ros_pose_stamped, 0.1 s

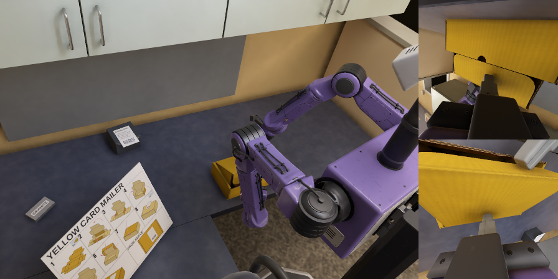R 533 -12 116, 22 31 -92, -15 95 29, 0. L 426 49 115, 77 -62 -12, 63 78 0, 0. Base. Camera -123 793 1188, 53 -47 -71, -57 -81 11
right_pose: {position: {x: 0.5334, y: -0.0116, z: 0.1164}, orientation: {x: -0.056, y: 0.979, z: 0.153, w: 0.122}}
right_gripper: {position: 0.0000}
left_pose: {position: {x: 0.4255, y: 0.0493, z: 0.1155}, orientation: {x: 0.248, y: 0.707, z: -0.221, w: 0.625}}
left_gripper: {position: 0.0000}
base: {forward: 0.0000, left: 0.0000, turn_left: 0.000}

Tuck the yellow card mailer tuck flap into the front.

right_pose: {position: {x: 0.5285, y: -0.0110, z: 0.1078}, orientation: {x: -0.057, y: 0.979, z: 0.153, w: 0.120}}
right_gripper: {position: 0.0004}
left_pose: {position: {x: 0.4220, y: 0.0501, z: 0.1010}, orientation: {x: 0.248, y: 0.708, z: -0.219, w: 0.623}}
